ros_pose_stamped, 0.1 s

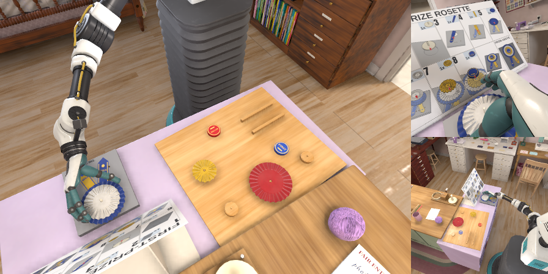R 541 -626 49, 72 42 -56, 61 -76 22, 96, tips 15 -16 121, 21 109 122, 4 110 124, -13 111 119, -27 105 102. Base. Camera 883 -484 693, -49 26 -84, 49 87 -2
pose: {position: {x: 0.5409, y: -0.6259, z: 0.0490}, orientation: {x: -0.815, y: -0.339, z: -0.466, w: 0.062}}
gripper: {position: 0.0960}
thumb: {thumb_x: 0.0152, thumb_y: -0.0161, thumb_z: 0.1210}
index: {index_x: 0.0213, index_y: 0.1094, index_z: 0.1218}
middle: {middle_x: 0.0040, middle_y: 0.1104, middle_z: 0.1236}
ring: {ring_x: -0.0129, ring_y: 0.1105, ring_z: 0.1192}
little: {little_x: -0.0275, little_y: 0.1049, little_z: 0.1018}
base: {forward: 0.0000, left: 0.0000, turn_left: 0.000}

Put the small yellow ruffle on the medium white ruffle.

pose: {position: {x: 0.5408, y: -0.6257, z: 0.0552}, orientation: {x: -0.815, y: -0.339, z: -0.466, w: 0.062}}
thumb: {thumb_x: 0.0153, thumb_y: -0.0164, thumb_z: 0.1206}
index: {index_x: 0.0213, index_y: 0.1097, index_z: 0.1217}
middle: {middle_x: 0.0041, middle_y: 0.1111, middle_z: 0.1235}
ring: {ring_x: -0.0128, ring_y: 0.1110, ring_z: 0.1191}
little: {little_x: -0.0284, little_y: 0.1083, little_z: 0.1002}
base: {forward: 0.0001, left: 0.0001, turn_left: 0.000}
